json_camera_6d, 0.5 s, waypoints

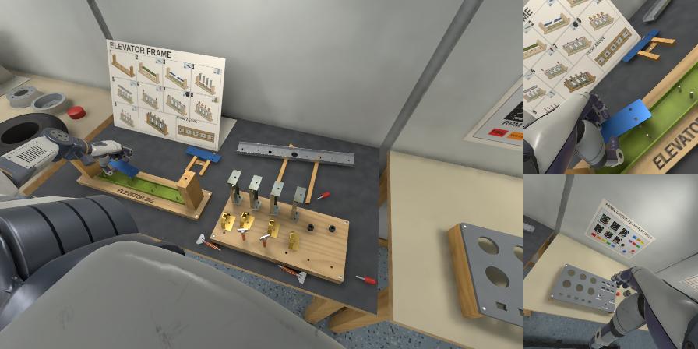R 580 130 79, 0 62 79, 56 -65 51, 96, tips 15 -12 123, 21 106 124, 4 106 125, -13 107 122, -28 104 102. L -506 -28 834, 0 61 79, -50 69 -52, 21, tips 17 -22 107, 17 -70 108, 6 -45 64, -10 -42 57, -22 -41 52. Base. Camera 699, 0 -62 -79
{"right": {"position": [0.580, 0.130, 0.079], "rotation": [-0.829, -0.440, 0.344, 0.559, -0.654, 0.511], "gripper": 0.096, "thumb": [0.015, -0.012, 0.123], "index": [0.021, 0.106, 0.124], "middle": [0.004, 0.106, 0.125], "ring": [-0.013, 0.107, 0.122], "little": [-0.028, 0.104, 0.102]}, "left": {"position": [-0.506, -0.028, 0.834], "rotation": [0.865, 0.396, -0.308, -0.502, 0.688, -0.524], "gripper": 0.021, "thumb": [0.017, -0.022, 0.107], "index": [0.017, -0.070, 0.108], "middle": [0.006, -0.045, 0.064], "ring": [-0.010, -0.042, 0.057], "little": [-0.022, -0.041, 0.052]}, "base": [0.000, 0.000, 0.000]}

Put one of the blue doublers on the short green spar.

{"right": {"position": [0.580, 0.130, 0.080], "rotation": [-0.829, -0.440, 0.344, 0.559, -0.653, 0.511], "gripper": 0.096, "thumb": [0.015, -0.012, 0.123], "index": [0.021, 0.106, 0.124], "middle": [0.004, 0.106, 0.125], "ring": [-0.013, 0.107, 0.122], "little": [-0.028, 0.104, 0.102]}, "left": {"position": [-0.524, 0.006, 0.834], "rotation": [0.954, 0.236, -0.187, -0.301, 0.759, -0.577], "gripper": 0.005, "thumb": [0.017, -0.024, 0.106], "index": [0.018, -0.066, 0.106], "middle": [0.006, -0.045, 0.064], "ring": [-0.010, -0.042, 0.058], "little": [-0.021, -0.040, 0.053]}, "base": [0.000, -0.001, 0.000]}
